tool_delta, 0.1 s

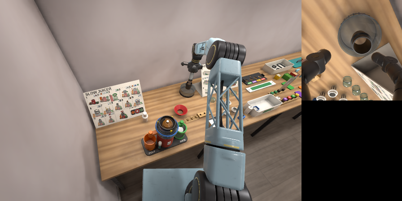R 341 789 918, 1 100 2, 31 -2 95, 75, tips 0 -51 176, 30 125 157, 0 48 178, -30 123 158. Base. Camera 985, 0 76 65, 100 0 0

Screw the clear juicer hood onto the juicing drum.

R499528515498500490499t500500500i500500499m500500500r500502499 B500500500
